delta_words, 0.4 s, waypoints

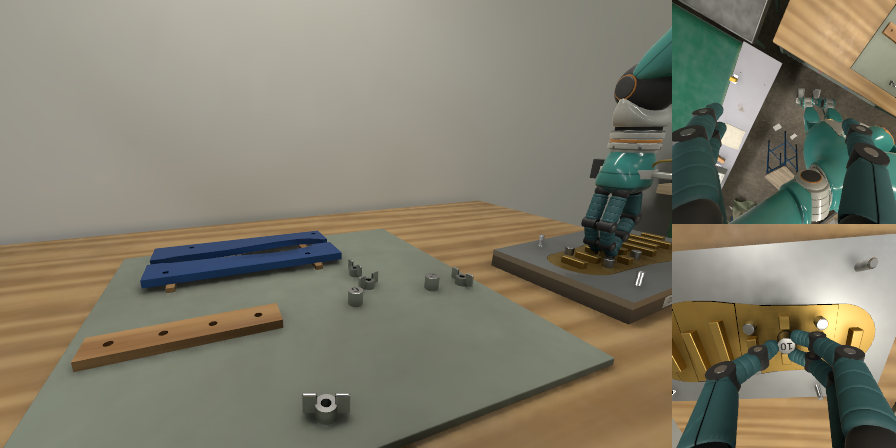R 439 175 491, 1 100 1, -91 1 -41, 10, tips 0 -14 145, 12 15 146, -12 12 146. L -387 -250 -177, 0 100 0, 70 0 72, 126, tips 0 75 145, 12 -74 147, -12 -74 147. Base. Head -46 16. Camera 1068, 0 28 96, 100 0 0

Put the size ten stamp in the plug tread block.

R right 1 down 4 tipaway 0 close 10t500507497i500494498m500497499 L right 0 B500500500
